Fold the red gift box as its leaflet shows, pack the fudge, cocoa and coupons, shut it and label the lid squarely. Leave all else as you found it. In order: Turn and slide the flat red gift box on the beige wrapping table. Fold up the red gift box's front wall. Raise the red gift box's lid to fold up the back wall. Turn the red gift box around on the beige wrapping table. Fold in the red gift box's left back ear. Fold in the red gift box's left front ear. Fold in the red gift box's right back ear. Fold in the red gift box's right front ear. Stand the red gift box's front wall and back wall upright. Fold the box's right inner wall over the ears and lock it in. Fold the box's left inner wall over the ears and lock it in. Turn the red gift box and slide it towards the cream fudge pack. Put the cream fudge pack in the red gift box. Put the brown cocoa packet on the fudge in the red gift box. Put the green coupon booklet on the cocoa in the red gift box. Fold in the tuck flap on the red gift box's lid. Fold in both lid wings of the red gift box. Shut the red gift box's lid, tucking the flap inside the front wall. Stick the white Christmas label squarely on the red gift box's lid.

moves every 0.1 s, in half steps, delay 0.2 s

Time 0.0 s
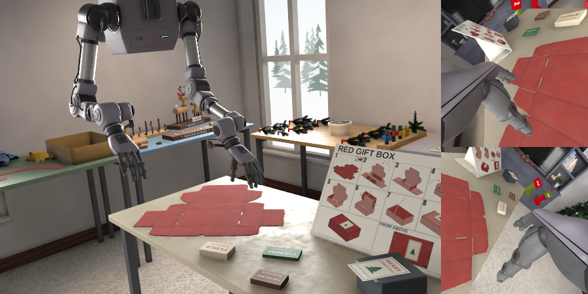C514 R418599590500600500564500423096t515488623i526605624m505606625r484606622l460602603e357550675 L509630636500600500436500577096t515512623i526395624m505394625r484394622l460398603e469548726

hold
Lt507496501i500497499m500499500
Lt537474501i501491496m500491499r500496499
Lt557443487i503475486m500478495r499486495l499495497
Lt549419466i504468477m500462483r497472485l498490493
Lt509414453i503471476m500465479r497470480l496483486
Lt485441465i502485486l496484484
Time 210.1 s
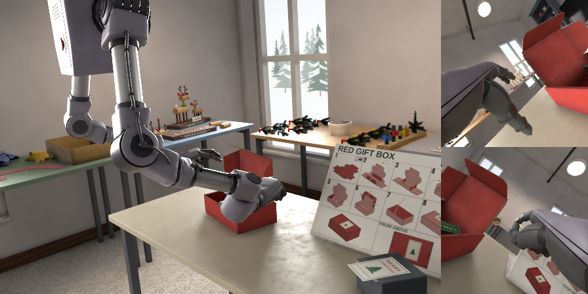C514 R530622559543571556543429556000t532566607i526609622m505538575r489538559l473536554e446556485 L478622657571570503430571496096t515512623i526395624m505394625r489460566l473462560e365559630

Rt486444503i500498502m500556530r500502506l500501504
Rt491467496m500535507l500501503
Rm500517499
hold
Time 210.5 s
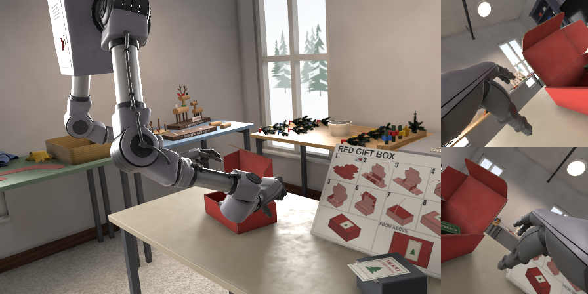C514 R530622559543571556543429556092t517494625i526604625m505597626r489540566l473537559e446556485 L478622657571570503430571496096t515512623i526395624m505394625r489460566l473462560e365559630

hold
Rm500502500
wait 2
R503494510498494512500t500507501i500497500m500495500 L510494499491506509500t500492501i499508501m500504500
R510486517496490527500t500511501i499493500m500492500 L520486499480510519500t500488501i499511501m500508500
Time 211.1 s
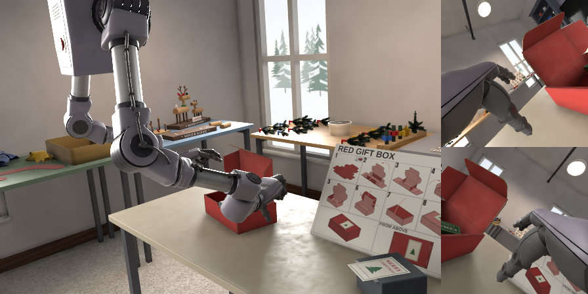C514 R530622559543571556543429556096t515488623i526604625m505607625r489540566l473537559e446556485 L478622657571570503430571496096t515512623i526395624m505394625r489460566l473462560e365559630

R517478522494488533500t500512501i499492500m500490500 L531480502477510523500t500487501i499512501m500510500
R519480524495488535500t500510500i499493499m500490500 L529480502475510526500t500488500i499511500m500510500
R517482524493488535500t500510500i499493499m500489500 L527482502473512526500t500489500i499511500m500510500
R517482524491488538500t500511500i499491500m500489500 L529482504473512526500t500489500i499511500m500511500
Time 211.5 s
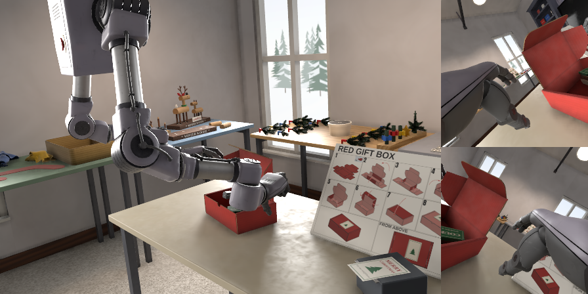C514 R531619562527578557549438561084t515499624i525596626m505599625r489540566l473537559e446557487 L481619657563577491422562493082t515501624i525406625m505401625r489460566l473462560e369561627

R517482524491490538500t500511500i499490500m500489500 L529484502473512528500t500494500i499505500m500511500
R517484522493490537500t500505500i499489500m500489500 L528484500473512528500t500495500i500505500m500511500
R515484524493488537500t500503500i500495500m500495500 L528484500471512526500t500496500i500505500m500505500
R517484524495486537500t499503500i500496500m500496500 L531482502473512524500t500496500m500505500
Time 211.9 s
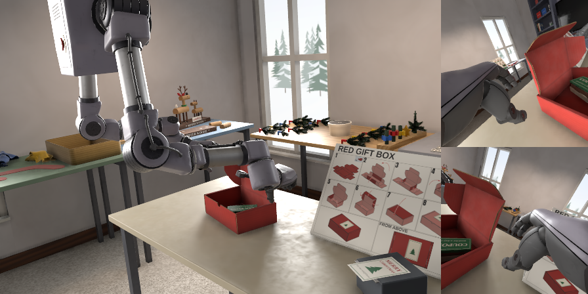C514 R534615568497585553559458569055t515513624i524583625m505583625r489540566l473537559e454559496 L487616656543584467410542490055t515488624i524419625m505417625r489460566l473462560e381563630

R518482526495486537500i500498500 L529484502473512526500t500499500i500501500m500501500
R517484524493488535500t500503500i500497500m500497500r500500499 L528484500473512526500t500493499i500504499m500505499r500500498l500500499
R514484526493488537500t500499500i500499500m500499500 L530484498473514526500t500499500i500501500m500501500r500500499l500500499
R514486526493488535500t501500500 L530484498473514526500t500497500i500502500m500502500
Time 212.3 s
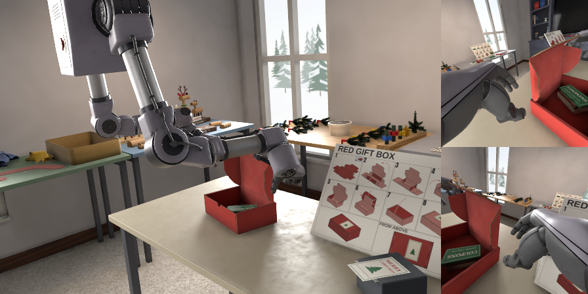C514 R537612573469582548561478576047t515516624i523578625m505577625r489540566l473537559e466559504 L492612655523582448403522492047t515484624i523423625m505422625r489460566l473462560e394562637

R507486535494488531500t500501500 L534488485477510521500t500502501i500498501m500499501r500500501l500500501
R493490549497490523500t500501500 L538490467482508517500l500500501
R476496562498494516500r500500501 L537496447489506512500
R469498567 L538498438497502505500
